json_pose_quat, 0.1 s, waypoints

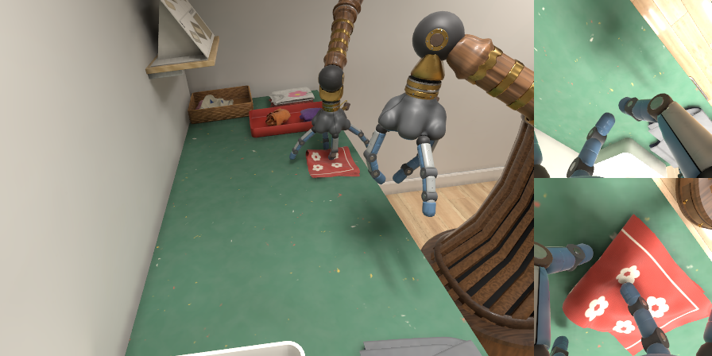R 623 -196 18, 0 -6 -100, -3 100 -6, 53, tips 0 -65 179, 139 0 161, 0 8 178, -139 0 161. L 590 295 219, 18 0 -98, -98 -3 -18, 16, tips 0 6 176, 139 0 161, 0 -30 179, -140 0 160. Base. Camera 867 926 644, 0 -85 -52, -99 7 -10
{"right": {"position": [0.623, -0.196, 0.018], "rotation": [0.002, -0.017, 0.999, -0.031], "gripper": 0.053, "thumb": [0.000, -0.065, 0.179], "index": [0.139, 0.000, 0.161], "middle": [0.000, 0.008, 0.178], "ring": [-0.139, 0.000, 0.161]}, "left": {"position": [0.590, 0.295, 0.219], "rotation": [0.064, -0.714, 0.694, -0.064], "gripper": 0.016, "thumb": [0.000, 0.006, 0.176], "index": [0.139, 0.000, 0.161], "middle": [0.000, -0.030, 0.179], "ring": [-0.140, 0.000, 0.160]}, "base": [0.000, 0.000, 0.000]}

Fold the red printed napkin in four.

{"right": {"position": [0.623, -0.196, 0.016], "rotation": [0.002, -0.016, 1.000, -0.026], "gripper": 0.046, "thumb": [0.000, -0.051, 0.179], "index": [0.140, 0.000, 0.161], "middle": [0.000, 0.010, 0.178], "ring": [-0.140, 0.000, 0.160]}, "left": {"position": [0.591, 0.294, 0.219], "index": [0.140, 0.000, 0.160]}, "base": [0.000, -0.001, -0.001]}
